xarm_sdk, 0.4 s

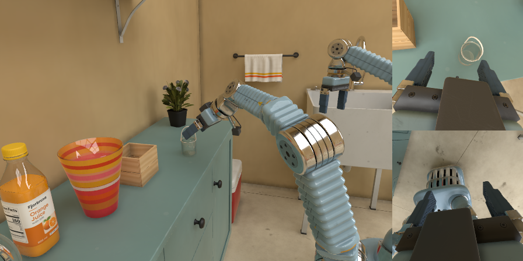R 425 -203 153, 0 0 -100, 0 -100 0, 94. L 560 334 118, 67 35 -65, 46 -89 0, 86. Camera -240 734 418, 85 -43 -32, -46 -89 -3
right.set_servo_cartesian([424.5, -202.9, 152.9, 180.0, 0.1, 0.0])
right.set_gripper_position(850)
left.set_servo_cartesian([559.7, 334.4, 117.6, 180.0, -49.3, 27.4])
left.set_gripper_position(780)

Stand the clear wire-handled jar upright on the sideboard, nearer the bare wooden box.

right.set_servo_cartesian([424.4, -202.9, 152.9, 180.0, 0.0, 0.0])
left.set_servo_cartesian([577.9, 305.0, 98.7, 179.9, -50.1, 22.8])
